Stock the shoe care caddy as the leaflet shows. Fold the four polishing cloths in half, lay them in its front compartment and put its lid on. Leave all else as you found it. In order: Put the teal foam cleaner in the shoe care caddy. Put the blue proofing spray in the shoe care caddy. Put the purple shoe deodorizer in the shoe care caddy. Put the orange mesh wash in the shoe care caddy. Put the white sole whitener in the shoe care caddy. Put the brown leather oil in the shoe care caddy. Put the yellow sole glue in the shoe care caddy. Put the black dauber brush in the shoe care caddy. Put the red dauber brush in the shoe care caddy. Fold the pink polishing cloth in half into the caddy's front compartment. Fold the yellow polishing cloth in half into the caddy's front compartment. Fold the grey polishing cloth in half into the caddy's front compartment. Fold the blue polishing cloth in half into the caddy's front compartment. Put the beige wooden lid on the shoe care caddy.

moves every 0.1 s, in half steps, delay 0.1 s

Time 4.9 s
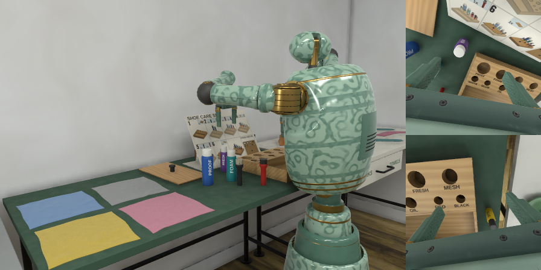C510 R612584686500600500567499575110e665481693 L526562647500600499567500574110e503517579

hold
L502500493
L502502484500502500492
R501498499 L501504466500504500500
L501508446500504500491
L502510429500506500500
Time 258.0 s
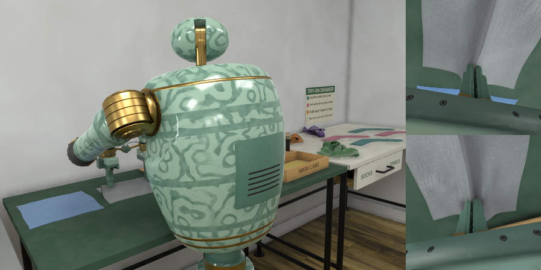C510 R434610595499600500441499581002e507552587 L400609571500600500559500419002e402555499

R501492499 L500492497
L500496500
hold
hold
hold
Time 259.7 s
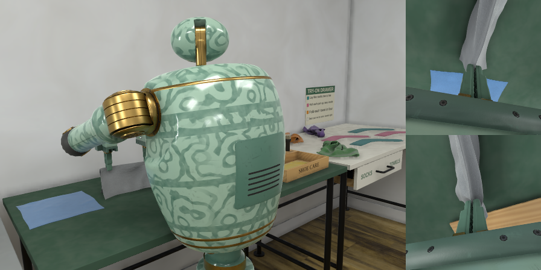C510 R434592595499600500442499581002e507543590 L400591571500600500559500419002e398546499

R512448489 L516444485
R517450481 L520450475
R523456472 L526460467499498499500
R528464468499498499500 L531470463
R531474463499496499500 L536478460499498499500
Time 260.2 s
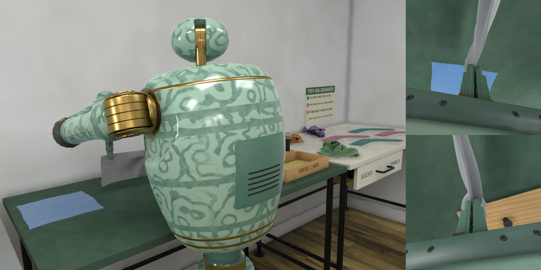C510 R438579591499600501441499581002e509535594 L404577566500600500559500419002e393539496

R535480461 L539482457500498500500
R538486458501498499500 L538486456500496500500
R538486458501498499500 L538486456
R536486457499496499500e520492509 L538486456499498499500
R535486458 L539486454499498499500
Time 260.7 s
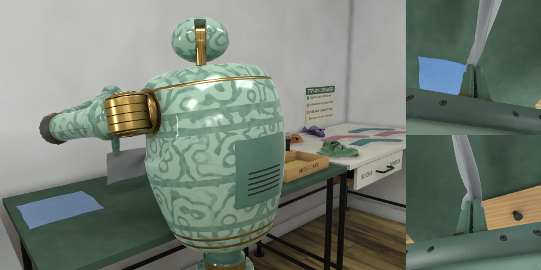C510 R447574581500600501439499579002e516530597 L414573555499600500561501421002e387535490

R536486460499498499500 L538486456
R535486458500498497500 L539486454499498499500e489490483
R536486457500496497500 L539486454499496499500
R535486458 L536488457
R532488464500498500500 L535488461
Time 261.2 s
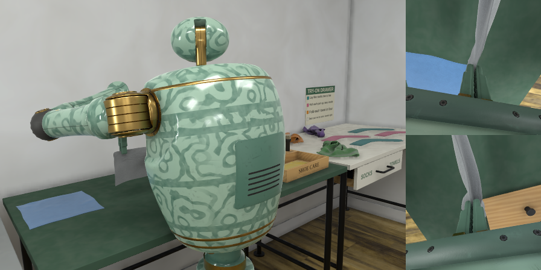C510 R456570570501600501437500578002e520526599 L423569543500600500563500422002e383531485

R529490470 L529490467499498499500
R520492478 L522490476
R513494485499498499500 L513494485
L506498492
hold
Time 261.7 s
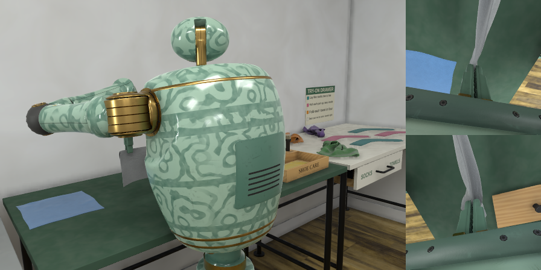C510 R462568563501600501436500577002e523523600 L430567536500600499564499423002e382527484

hold
hold
hold
R500500497
hold
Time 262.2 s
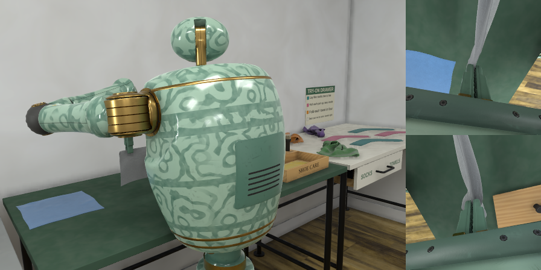C510 R462568563501600500436500577002e523523600 L430567535501600499564499423002e382527484

hold
R501498499
hold
hold
hold
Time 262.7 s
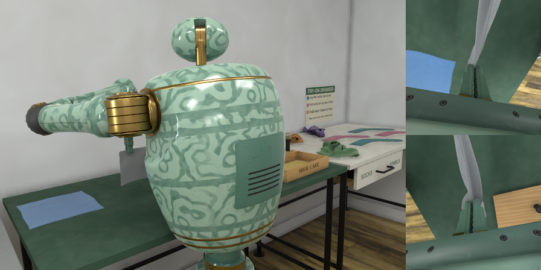C510 R462568562501600500436500577002e522523600 L430567535501600499564499423002e382527484

hold
hold
hold
B500499500
B499497500
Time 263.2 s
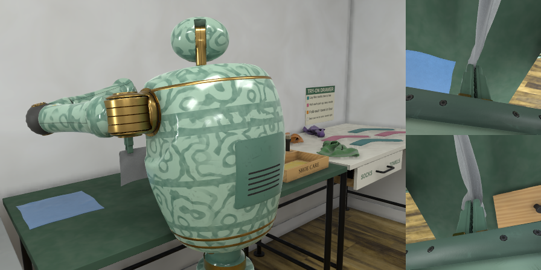C510 R462568562501600500436500577002e523523600 L430567535501600499564499423002e382527484

B498492500
B497488500
B496483500
B496479500
B495475500
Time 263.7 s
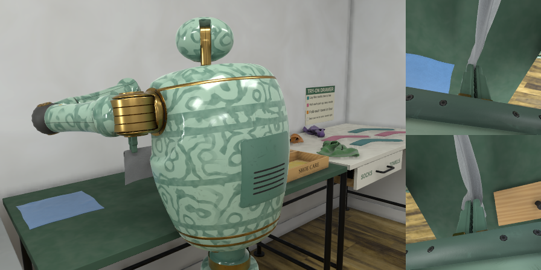C510 R468568565501600500436500577002e529523603 L436567538501600499563499423002e389527487

B494471500
B492467500
B491463500
B491459500
B491456500
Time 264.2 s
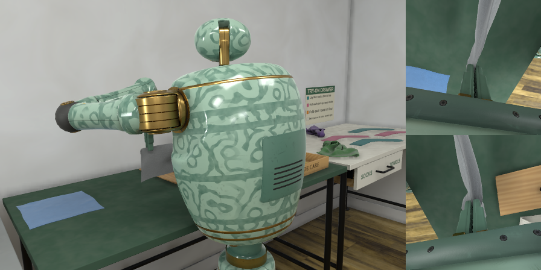C510 R481568572501600500436500577002e541523610 L449567545501600499564499423002e401527493

B490454500
B489451500
B488448500
B488446500
B488445500
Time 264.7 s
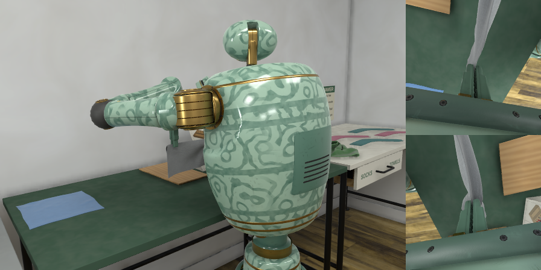C510 R504568584501600500436500577002e564523622 L472567557501600499564499423002e424527505

B487443500
B487442500
B487441500
B487440500
B486440500
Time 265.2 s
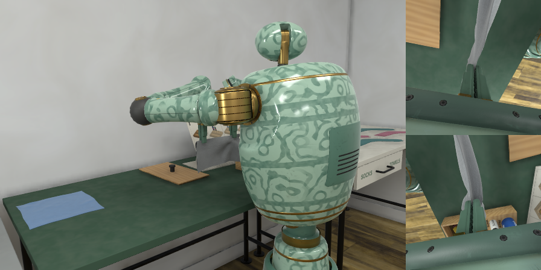C510 R532568598501600500436500577002e592523636 L499567571501600499564499423002e451527519

B486440500
L501498499 B487441500
B487441500
B487442500
B488444500
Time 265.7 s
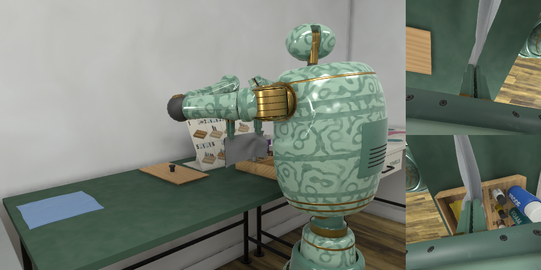C510 R560568613501600500436500577002e620523650 L528567586500600499564499423002e480527534

B488446500
B489448500
B489451500
B490453500
B490456500
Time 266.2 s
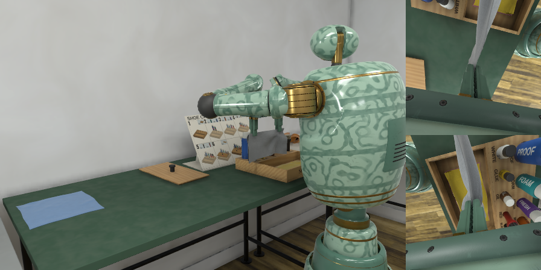C510 R586568626501600500436500577002e646523664 L554567599500600499564499423002e506527547

B491459500
B491463500
B492466500
B493470500
B495474500
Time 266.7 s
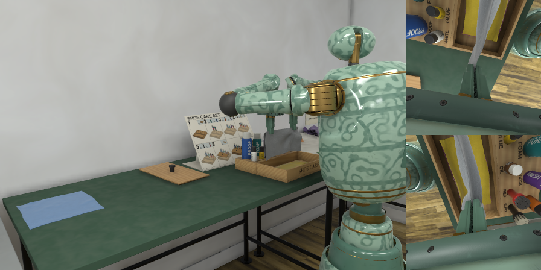C510 R605568636501600500436500577002e665523673 L573567609500600499564499423002e525527557

B495478500
B496482500
B497487500
B498492500
B499496500
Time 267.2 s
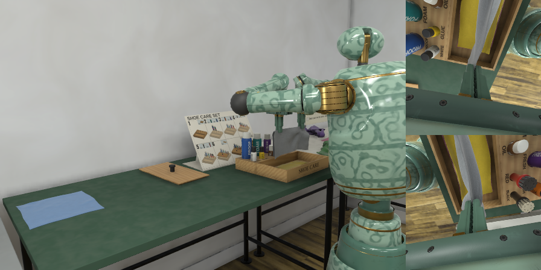C510 R615568641501600500436500577002e675523679 L583567614500600499564499423002e535527562

hold
hold
hold
hold
hold
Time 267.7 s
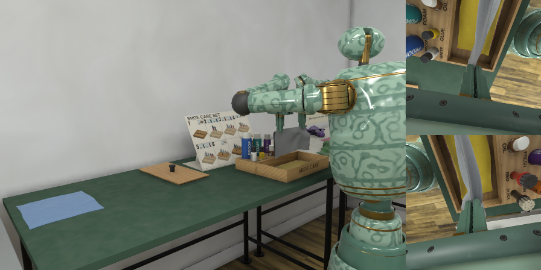C510 R616568641501600500436500577002e676523679 L584567614501600499564499423002e536527563

hold
hold
hold
hold
hold
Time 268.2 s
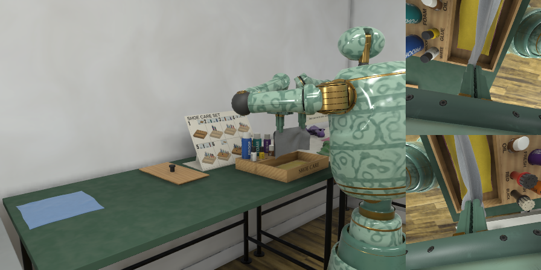C510 R616568641501600500436500577002e676523679 L584567614501600499564499423002e536527563

hold
hold
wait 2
R500500503 L500500503
R498502504 L498502504
R497504511 L498504510
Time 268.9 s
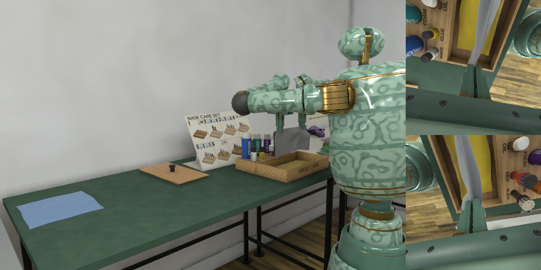C510 R616568642501600500436500577002e676523679 L584567615501600499564499423002e536527563

R495506515 L495506515
R492508521 L494508520
R491508522 L492510521
R491508525 L491510522
R491508525501502501500 L492510524
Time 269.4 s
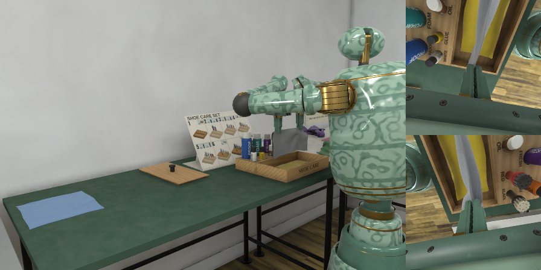C510 R614570647501600500436501577002e677526679 L582569619501600499563499423002e537529565

R492510524 L494512522501500501500
R492512521 L493516518
R493516518 L491520514
R490520515 L493522513
R491522511 L493522510
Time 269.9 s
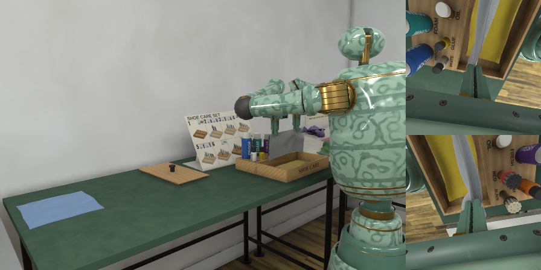C510 R612574652501600500436500577002e677529679 L580574625500600499564499423002e539533567

R493524510 L494524508
R494524508 L494524508e506528500
R494524508 L494524508e508530500
R491524508 L491524508
R493524507 L493524507
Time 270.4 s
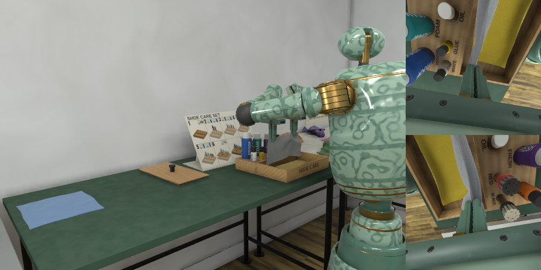C510 R610580655501600501436500577002e677533678 L578579627500600500563499423002e540539567

R496526504 L497524503
R499526501e502528496 L501522499
R504522496 L507522490
R510518488 L512518483
R515514483 L515514481
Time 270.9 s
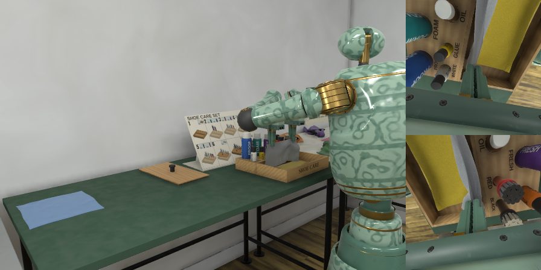C510 R609587656501600501436500577002e677539677 L578586628500600500563500423002e541544567

R517514481 L517514481
R517514481 L516514482
R516516482 L516514482
R515516481 L515514481
R515516481 L515516481
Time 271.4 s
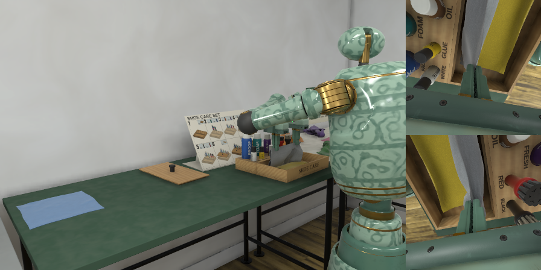C510 R613591651500600501436500577002e679542677 L582590623500600500564500423002e541547564

R516514482 L513516482
R515516483 L515516483
R515516483 L515516483
R515516481 L513518482
R513516482 L513516482e504520490
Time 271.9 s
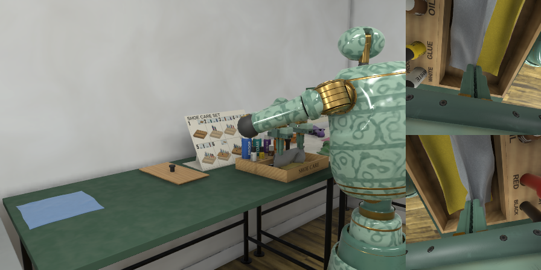C510 R617595647500600501436500577002e681545677 L586594618500600500564500423002e541550562

R515518483 L515516483
R515518483 L515518483
R515518483 L515518483
R513518485 L513518485
R513520485 L513518485
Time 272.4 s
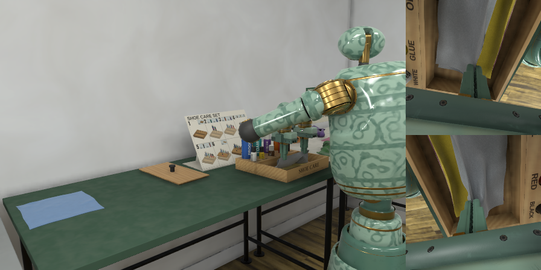C510 R621600642500600501436500577002e684549676 L589599614500600500564500423002e542555560

R513520485 L513520485
R513520485 L512520483
R513520485e507522493 L510520485
R510520485 L512522486
R510520488500502500500 L510520488
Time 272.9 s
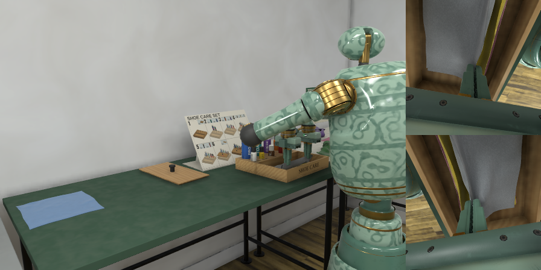C510 R624605638500600501436500577002e685552675 L592604610501600500563500423002e543558558

R509516489 L509516489
R507512493 L506512492
R504506496 L503506494
R501502499
L501500499
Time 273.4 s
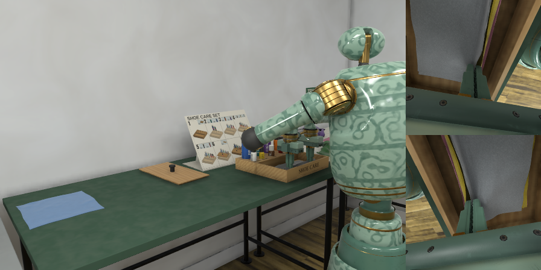C510 R626609636500600500436500577002e686555674 L594608608501600500563500423002e544561556

hold
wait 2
R501498499500500500512 L500498500500500500512
hold
R500496500 L500496500
R500494500 L501494499
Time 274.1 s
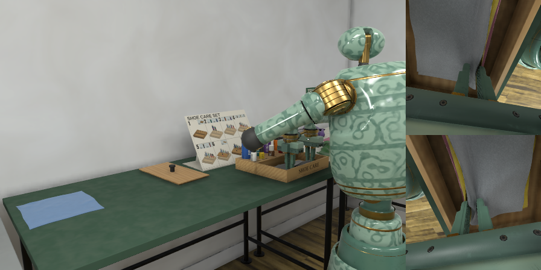C510 R626609636500600500436500577014e686555674 L594608608501600500564499423014e544561556

R502492496 L502490496
R506488492 L504488493
R507484490 L506484492
R507482493 L507482493
R506478494 L506478494
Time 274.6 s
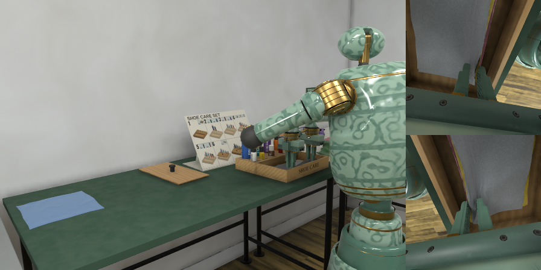C510 R626607635500600500437500577014e686554675 L595606607501600500564500423014e543559557

R503474497 L504474496
R501476499 L501474499e496486507
R500476500 L500476500
R500466500 L500468500
R499454501500498500503 L499454501500500500504
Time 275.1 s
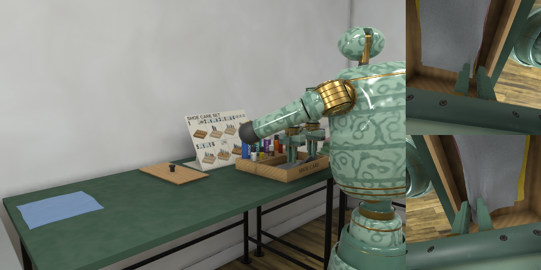C510 R627600634500600500437500577014e685547677 L596599606500600500564499423014e541553560

R494450503 L494448506
R487452507500500500507e486468505 L488450511500500500507
R478456515e484474504 L478456518
R473460518500500500508 L474462522500500500507
R468464519 L470466526
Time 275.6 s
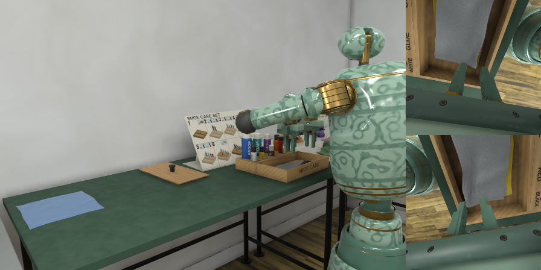C510 R624589636500600500436500577024e682540678 L593588608500600500563500423025e539544562

R467466520500498500508 L468466528500500500508
R468466522 L467468526e497482503
R467466523500500500507 L468468525501500501507e499486501
R466466522 L470468526
R468468519499500501503 L470470526500500500503
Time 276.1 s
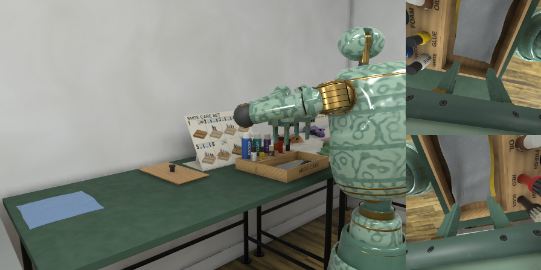C510 R615580642501600500436500577047e677533678 L584579615500600500563500423047e537539562

R476476515 L477478519500500500500
R487486510 L486486511
R494492503 L494492506
hold
hold
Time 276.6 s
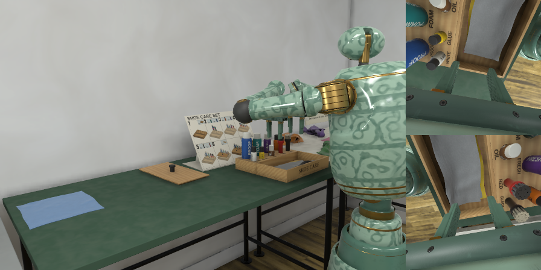C510 R610575645500600500436500577050e673530678 L579574620500600500564500423050e537535563

R500500500
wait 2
B500501500
B501505501
B503510501
B505516502
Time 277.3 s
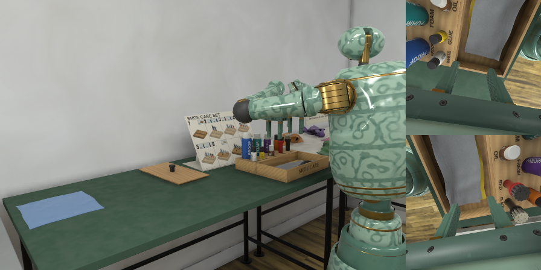C510 R609575645500600500436500577050e673530677 L578574619500600500564500423050e536535563

B507522503
B508528503
B509533504
B511538504
B513543505
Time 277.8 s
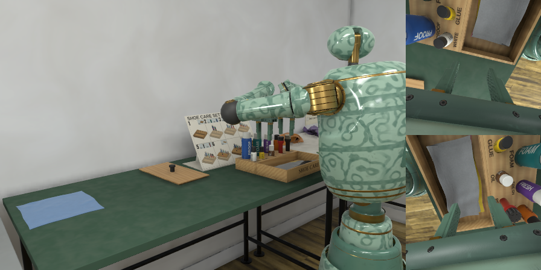C510 R594575638500600500435500576050e660530672 L564574613500600500565500424050e525535556

B514548505
B514552506
B515556507
B517559507
B518562507
